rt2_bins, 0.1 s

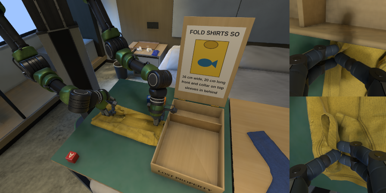R 489 133 61, -16 28 -95, 65 -69 -32, 0, tips 0 -4 141, 12 8 145, -12 7 145. L 643 323 40, -17 19 -97, 66 -71 -26, 0, tips 0 4 141, 12 -7 145, -12 -7 144. Base. Camera 1047 95 607, -69 28 -66, 43 90 -7

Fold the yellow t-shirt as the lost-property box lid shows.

0 130 126 125 129 130 129 255 128 128 128 128 128 128 128 128 128 128 129 127 128 128 128 255 128 128 128 128 128 128 128 128 128 128 128 128
